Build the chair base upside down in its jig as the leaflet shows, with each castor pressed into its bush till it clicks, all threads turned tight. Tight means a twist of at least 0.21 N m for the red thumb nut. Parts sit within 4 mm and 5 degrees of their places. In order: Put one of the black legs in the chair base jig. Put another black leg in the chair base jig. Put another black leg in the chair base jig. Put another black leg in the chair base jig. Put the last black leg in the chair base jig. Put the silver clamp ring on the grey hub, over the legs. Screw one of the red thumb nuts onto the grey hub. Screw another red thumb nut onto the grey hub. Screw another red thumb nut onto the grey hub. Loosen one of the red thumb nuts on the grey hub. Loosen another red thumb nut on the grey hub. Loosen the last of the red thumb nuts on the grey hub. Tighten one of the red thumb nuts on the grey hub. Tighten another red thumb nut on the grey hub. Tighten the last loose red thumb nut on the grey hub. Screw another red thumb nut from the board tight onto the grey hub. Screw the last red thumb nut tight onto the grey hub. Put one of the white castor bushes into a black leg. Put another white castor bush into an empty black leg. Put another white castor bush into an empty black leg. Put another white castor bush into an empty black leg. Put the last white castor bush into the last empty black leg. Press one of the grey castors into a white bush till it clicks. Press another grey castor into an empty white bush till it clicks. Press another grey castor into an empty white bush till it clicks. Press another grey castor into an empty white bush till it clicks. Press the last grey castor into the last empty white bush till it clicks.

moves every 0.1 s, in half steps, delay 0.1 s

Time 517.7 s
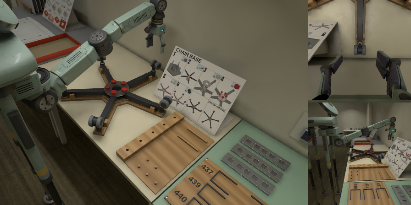C540 R509654553501600500431501573090e441624501

hold
hold
hold
hold
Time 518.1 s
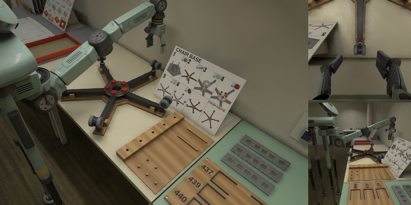C540 R509654553501600500431501573090e442624501

hold
hold
hold
hold
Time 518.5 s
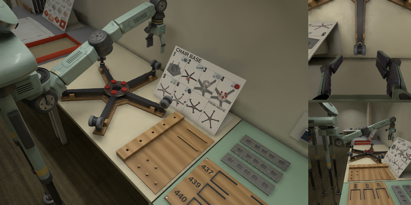C540 R509654553501600500431501573090e442624501

done
